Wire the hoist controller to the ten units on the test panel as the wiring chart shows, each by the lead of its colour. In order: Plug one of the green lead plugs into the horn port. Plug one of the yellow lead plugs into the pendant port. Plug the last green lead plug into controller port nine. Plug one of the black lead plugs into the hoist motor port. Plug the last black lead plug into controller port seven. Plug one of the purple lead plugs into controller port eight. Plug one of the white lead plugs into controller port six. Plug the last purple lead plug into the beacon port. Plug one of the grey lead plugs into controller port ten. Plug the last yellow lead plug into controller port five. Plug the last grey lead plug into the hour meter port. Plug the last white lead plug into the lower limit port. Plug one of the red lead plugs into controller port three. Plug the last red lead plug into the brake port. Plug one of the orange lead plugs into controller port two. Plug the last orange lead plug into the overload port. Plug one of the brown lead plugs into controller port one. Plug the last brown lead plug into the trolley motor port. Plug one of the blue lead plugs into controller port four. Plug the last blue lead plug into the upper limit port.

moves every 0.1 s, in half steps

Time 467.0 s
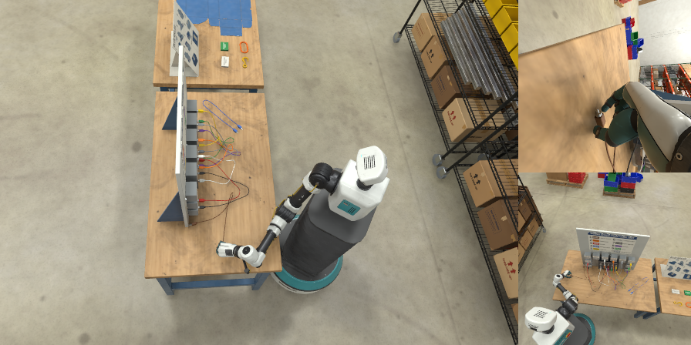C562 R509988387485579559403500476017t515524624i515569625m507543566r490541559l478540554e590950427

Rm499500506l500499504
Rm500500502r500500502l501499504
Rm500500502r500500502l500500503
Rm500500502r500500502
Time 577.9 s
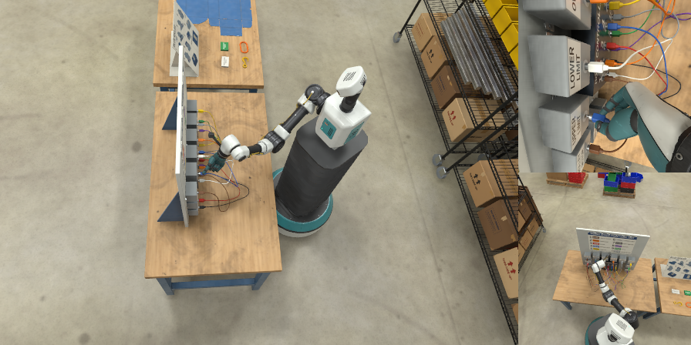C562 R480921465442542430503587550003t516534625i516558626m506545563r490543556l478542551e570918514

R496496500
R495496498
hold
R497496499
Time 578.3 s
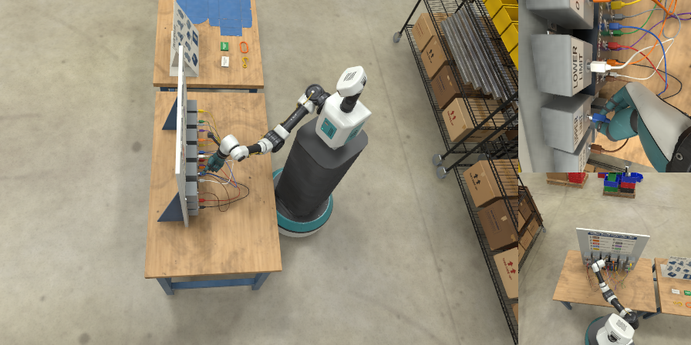C562 R479921465442542430503587550003t515534625i516558626m506545563r490543556l478542551e570917515

hold
hold
hold
R498496501t504523491i504477490m500500501r500500501
Rt506534483i507467481
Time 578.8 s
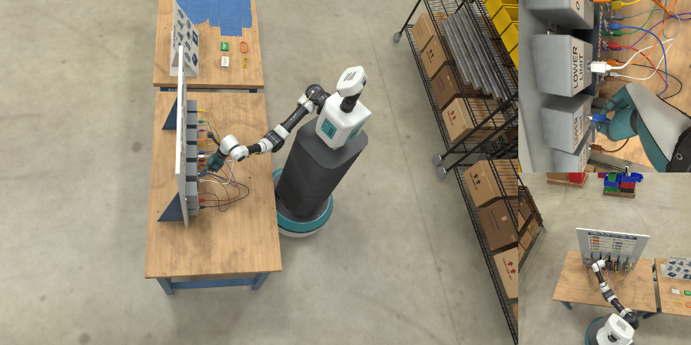C562 R479921465442542430503587550003t515534625i516558626m506545563r490543556l478542551e569917515

R494494501t506535483i507466481
R490492498i506464480m500500499
R487490497i507465480r500501499
R487490496
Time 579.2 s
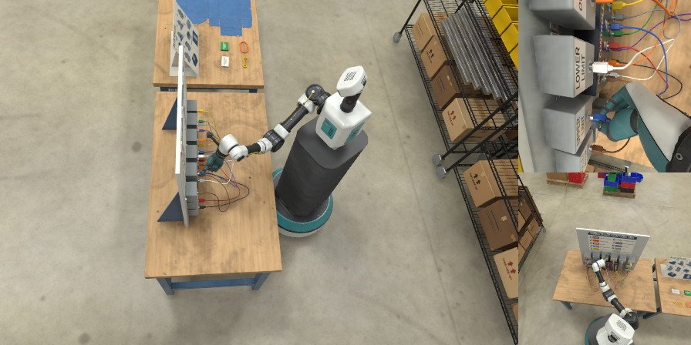C562 R478921465443543430503587550002t514535624i516558626m507545563r490543556l478542551e568916515

R484490495
R481490494
R480490492
R485490492
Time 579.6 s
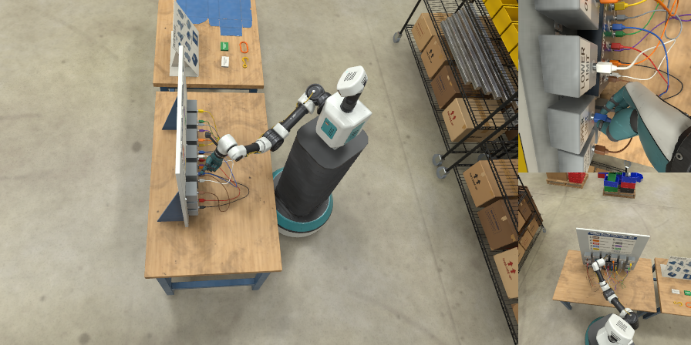C562 R477920464443543430504586550001t513536624i516559626m507545563r490543556l478542551e567914515

R486490494t506533483
hold
R491492496
R499496498
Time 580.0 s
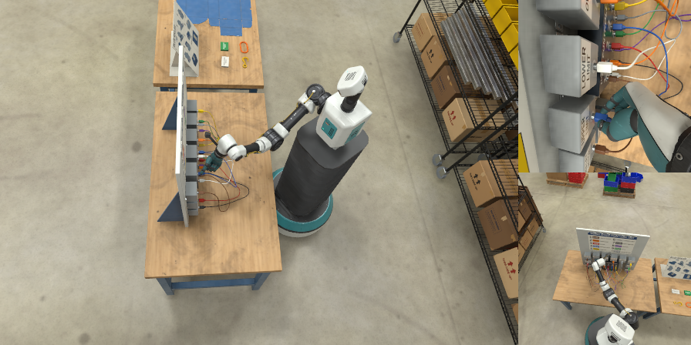C562 R477920464443543430504586550001t513537623i515560626m507545563r490543556l478542551e567914515

R507498501
R512498501
R512498501
hold
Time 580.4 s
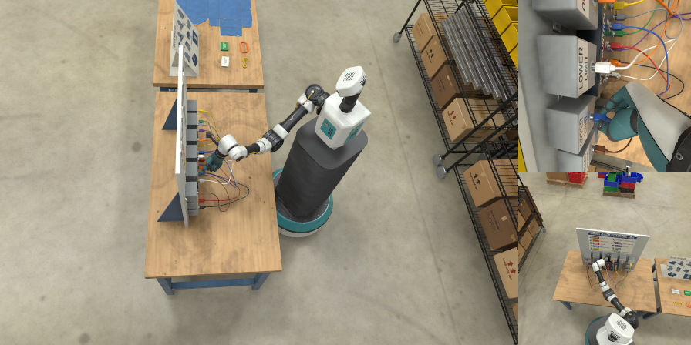C562 R477921465442542430503587550001t514536624i516559626m507545563r490543556l478542551e569916515

hold
R504494500
hold
hold
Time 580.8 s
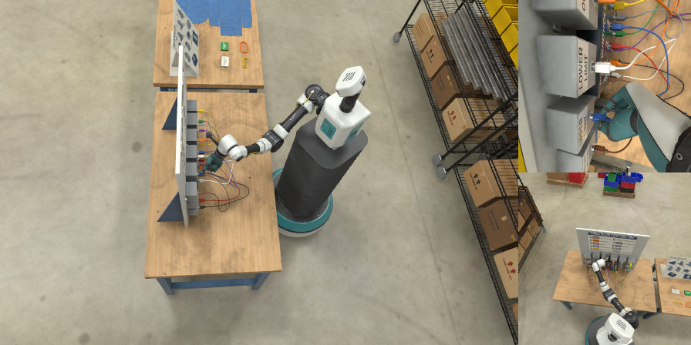C562 R477921465442542430503587550001t514536624i516559626m507545563r490543556l478542551e569916515

hold
Rt503530487i506469485
Rt501513496i502486496
R507496501t500499500i500501500
Rt500497500i500503500
Rt500496499i500504499
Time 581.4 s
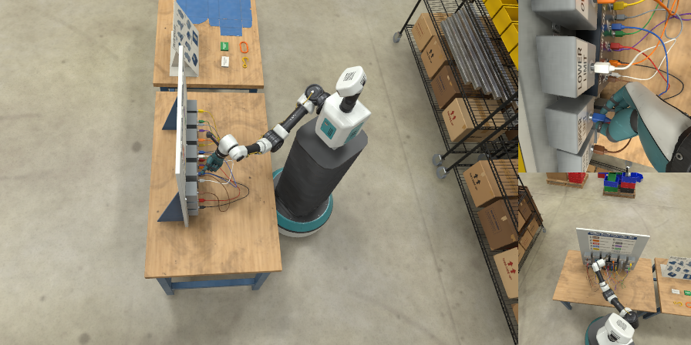C562 R478921465442542430503587550005t514533624i516561626m507545563r490543556l478542551e569916515

Rt500491500i499509499m500499504r500498503l500499503
Rr500499503
Rt501495501i500504500m500499507r500498506l501498506
Rr500499503l500499503
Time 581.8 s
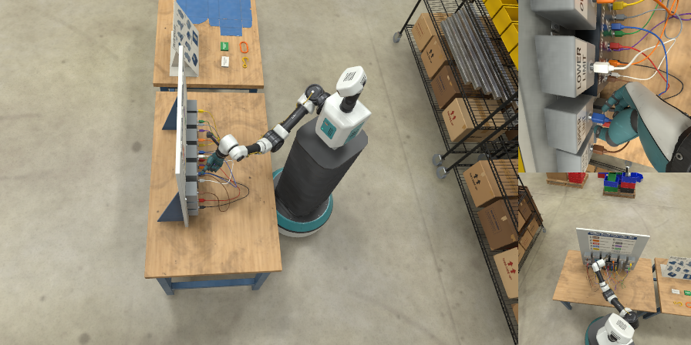C562 R478921465442542430503587550017t515525624i515569625m507544569r490541561l479540556e569916515

Ri500499500m500501504l500500503
Rm500500502r500500502l500500502
Rm500500502
Rm500500502
R504494500m500500502r500500502l500500501
R519490510
